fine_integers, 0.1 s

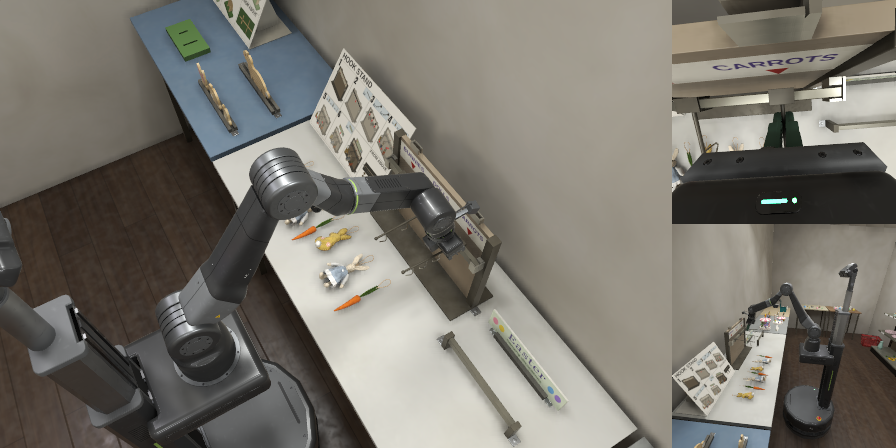R 699 -97 246, 31 0 -95, 0 -100 0, 5. Base. Camera 141 -625 1456, 24 51 -83, 87 -49 -4
69913,-9682,24633,-31005,-49,-4900,456,0,0,0

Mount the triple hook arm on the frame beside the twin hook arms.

69841,-9739,24250,-30949,-56,-5423,0,7,1,0
